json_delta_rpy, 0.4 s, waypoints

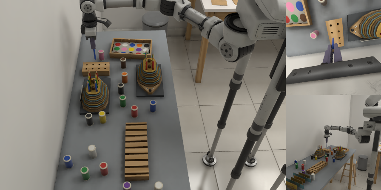R 833 -263 158, 1 0 -100, -5 100 0, 6. Base. Camera 642 919 1032, -3 -69 -72, -100 4 0

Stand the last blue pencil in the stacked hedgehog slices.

{"arm": {"position": {"x": -132.2, "y": 20.0, "z": 60.4}, "rotation": {"roll": 0.2, "pitch": 0.2, "yaw": 25.6}}, "base": {"forward": 0.0, "left": -0.2, "turn_left": 0.0}}
